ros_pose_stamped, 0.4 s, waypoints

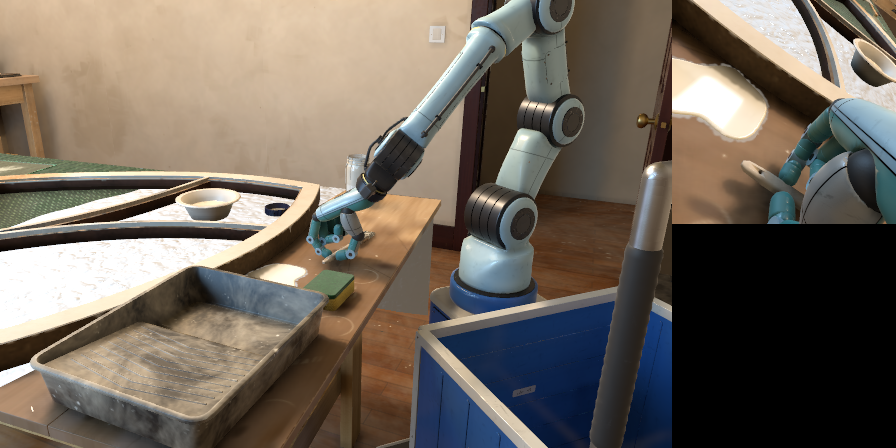R 265 398 786, -4 5 -100, 72 69 0, 1, tips 20 41 127, 22 67 129, 8 53 75, -12 49 67, -26 49 61. Camera -740 768 1251, 88 -33 -34, -35 -94 0
pose: {position: {x: 0.2646, y: 0.3979, z: 0.7856}, orientation: {x: -0.391, y: -0.920, z: -0.012, w: 0.029}}
gripper: {position: 0.0014}
thumb: {thumb_x: 0.0204, thumb_y: 0.0405, thumb_z: 0.1275}
index: {index_x: 0.0220, index_y: 0.0667, index_z: 0.1292}
middle: {middle_x: 0.0078, middle_y: 0.0528, middle_z: 0.0754}
ring: {ring_x: -0.0120, ring_y: 0.0492, ring_z: 0.0673}
little: {little_x: -0.0258, little_y: 0.0489, little_z: 0.0608}

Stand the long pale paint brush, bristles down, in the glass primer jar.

pose: {position: {x: 0.2895, y: 0.4057, z: 0.8443}, orientation: {x: -0.439, y: -0.879, z: -0.085, w: 0.165}}
gripper: {position: 0.0000}
thumb: {thumb_x: 0.0220, thumb_y: 0.0513, thumb_z: 0.1222}
index: {index_x: 0.0237, index_y: 0.0566, index_z: 0.1237}
middle: {middle_x: 0.0078, middle_y: 0.0529, middle_z: 0.0752}
ring: {ring_x: -0.0126, ring_y: 0.0510, ring_z: 0.0667}
little: {little_x: -0.0253, little_y: 0.0489, little_z: 0.0604}
